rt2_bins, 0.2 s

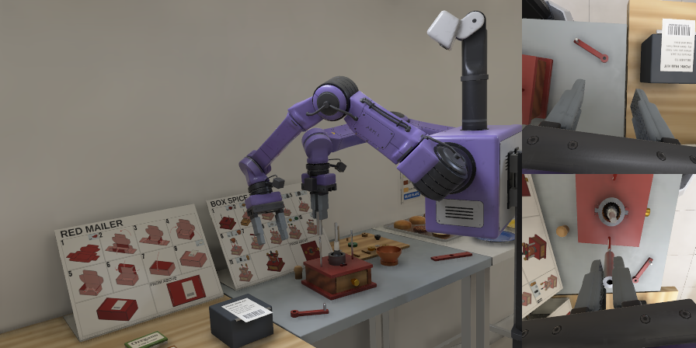R 444 143 232, 0 0 -100, -98 19 0, 15. L 498 312 200, -36 18 -91, 46 89 0, 60. Base. Camera -265 1341 568, 60 -79 -15, -80 -60 -7

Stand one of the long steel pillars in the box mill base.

0 128 128 125 128 128 128 255 128 128 128 128 128 128 91 128 128 128
